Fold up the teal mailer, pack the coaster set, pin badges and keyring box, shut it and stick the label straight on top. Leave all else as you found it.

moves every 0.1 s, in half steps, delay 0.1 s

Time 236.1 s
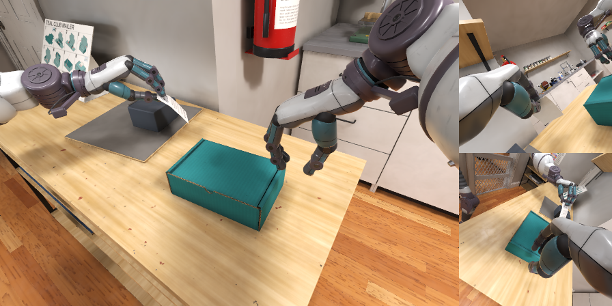C538 R530574338502600499412502547030t521533653i530583655m506583654e555520218 L451566402573562527441578480000t522452652i529435654m506434654e289544346

L542500449501476498500e532454553
L556504434502468499500e553514525
L567502423502464499500e575564500
L577502412500458500500e602594488
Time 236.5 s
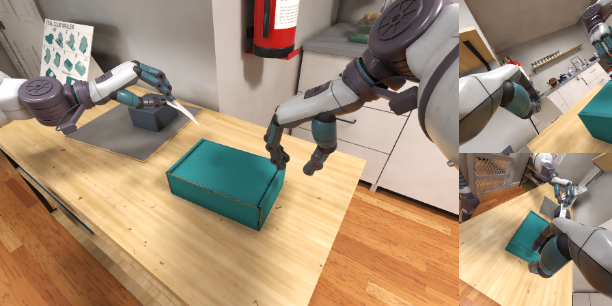C538 R530574338502600499412502547030t521533653i530583655m506583654e555520218 L459566393569560540447580471000t522452652i529435654m506434654e294535356

L583500406502454499500
L583498406502454499500
L581498411501456498500
L580498415501458498500e665592445
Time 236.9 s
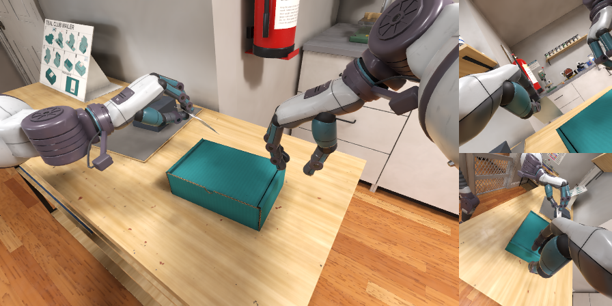C538 R530574338502600499412502547030t521533653i530583655m506583654e555520218 L474566375554560559458580456000t522452652i529435654m506434654e319556352

L580498415502458499500e676564454
L577496420504458499500e674550446
L567498429502464499500e650544437
L551498446502472499500e612534439
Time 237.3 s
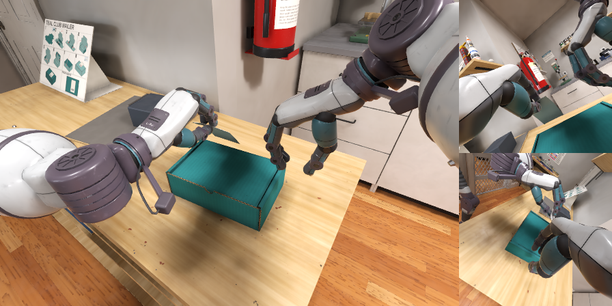C538 R530574338502600499412502547030t521533653i530583655m506583654e555520218 L489566359536559572474581447000t522452652i529435654m506434654e353570341

L527496471e561516464
L508500491500494500500e519504486
L499502502e501500498
hold
